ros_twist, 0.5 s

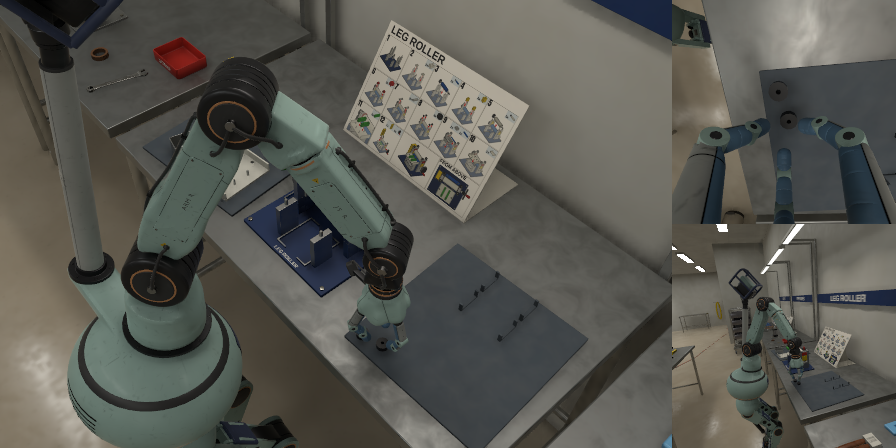R 243 -278 925, 0 0 -100, 85 -52 0, 37, tips 0 -26 146, 23 13 147, -23 14 146. Base. Camera -294 -781 2076, 43 50 -75, 76 -65 0

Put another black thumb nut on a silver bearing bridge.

twist: {linear: {x: 0.013, y: 0.000, z: -0.071}, angular: {x: -0.01, y: -0.01, z: 0.02}}
gripper: {position: 0.037}
thumb: {thumb_x: 0.000, thumb_y: 0.000, thumb_z: 0.000}
index: {index_x: 0.000, index_y: 0.000, index_z: 0.000}
middle: {middle_x: 0.000, middle_y: 0.000, middle_z: 0.000}
cmd_vel: {linear: {x: 0.000, y: 0.000}, angular: {z: 0.000}}
